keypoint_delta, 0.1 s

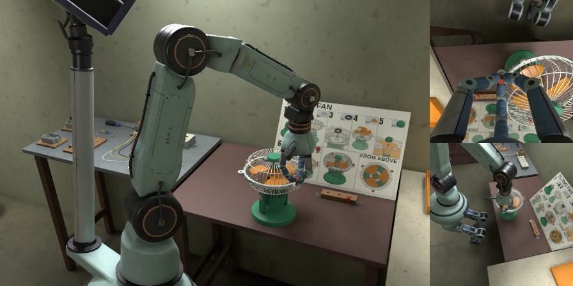R 204 607 966, -1 100 -1, -52 1 85, 7, tips 0 -11 146, 10 5 146, -10 6 146. Base. Camera 797, -2 45 89, 100 5 0

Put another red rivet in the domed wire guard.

R500506500496500506504500494t500513493i483491489m517490489 B500500500
